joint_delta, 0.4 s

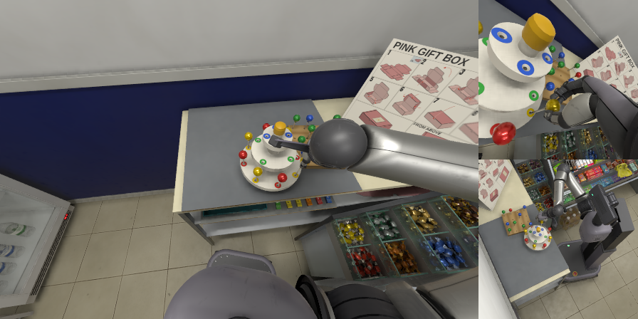R joints 136 57 68 140 -96 -89 102, 384 -120 146, -1 5 -100, 92 -39 -3, 19, tips 13 24 104, 20 56 105, 5 57 105, -8 36 47. Torso joints 710. Base. Head 9 56. Camera 120 10 511, 55 9 -83, 16 -99 0

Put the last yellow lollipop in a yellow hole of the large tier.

R485500481516467513522485t501505499i499496500m500496500r500500500 B500500500
